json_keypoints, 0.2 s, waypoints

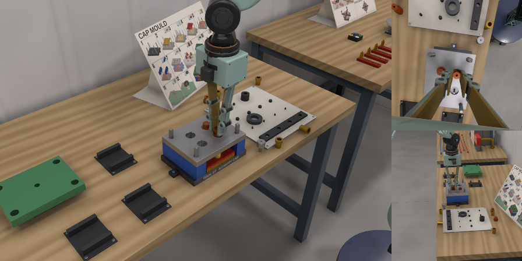R 502 -545 114, 0 0 -100, 0 100 0, 21. Camera 1166 99 780, -53 -60 -60, -75 66 0
{"arm": {"points": [502.0, -545.0, 234.5, 501.9, -565.2, 114.5, 501.9, -524.7, 114.5]}}

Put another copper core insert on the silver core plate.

{"arm": {"points": [501.8, -544.8, 231.5, 501.8, -554.9, 111.5, 501.8, -534.9, 111.5]}}
